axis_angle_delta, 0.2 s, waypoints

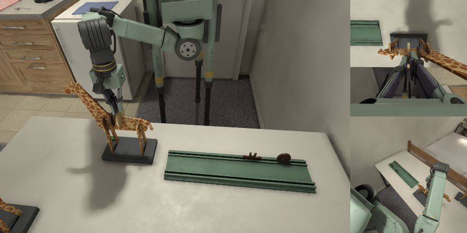R 556 -292 241, 0 0 -100, -25 -97 0, 5. Base. Camera 1120 -151 704, -72 6 -69, 13 99 -5

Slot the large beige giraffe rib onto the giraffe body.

position: 0.0 0.0 -1.3; rotation: -0.01 -0.97 -0.23 0.1; gripper: 0.0
